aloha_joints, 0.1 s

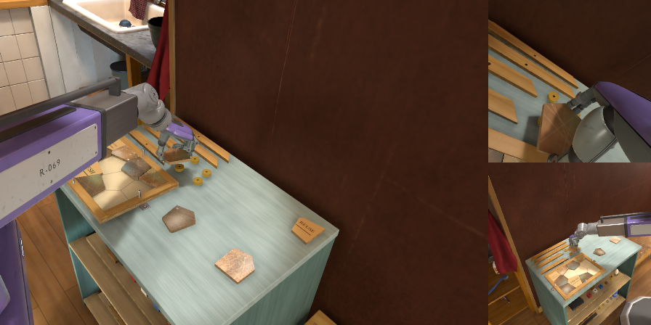R joints -48 78 130 -28 -55 56, 550 469 82, -5 0 -100, 100 7 -5, 74, tips 15 1 122, 24 92 122, 7 88 123, -8 30 71, -18 31 64. Torso joints 696. Base. Camera 215 -376 719, 46 67 -58, 86 -50 10
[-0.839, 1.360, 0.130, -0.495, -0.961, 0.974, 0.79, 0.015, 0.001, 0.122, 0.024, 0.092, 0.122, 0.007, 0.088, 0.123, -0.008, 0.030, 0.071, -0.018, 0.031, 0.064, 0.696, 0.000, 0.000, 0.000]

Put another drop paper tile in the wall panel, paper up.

[-0.953, 1.370, 0.154, -0.586, -1.222, 1.413, 0.63, 0.015, 0.008, 0.122, 0.024, 0.089, 0.123, 0.007, 0.085, 0.123, -0.009, 0.029, 0.070, -0.017, 0.031, 0.065, 0.696, 0.000, 0.000, 0.000]
